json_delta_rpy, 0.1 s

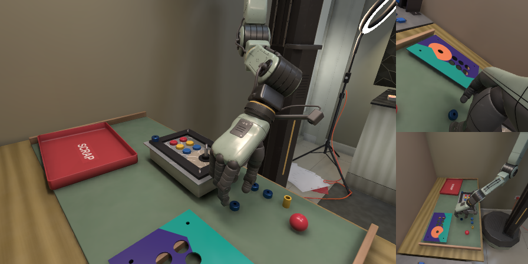R 335 518 854, 0 0 -100, 92 38 0, 28, tips 19 23 149, 20 89 150, 8 52 89, -14 49 80. Base. Camera 526 861 1166, -26 -87 -41, -96 27 3

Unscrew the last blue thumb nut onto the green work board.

{"arm": {"position": {"x": 3.5, "y": -6.1, "z": 19.6}, "rotation": {"roll": 0.1, "pitch": 0.0, "yaw": -4.4}}}
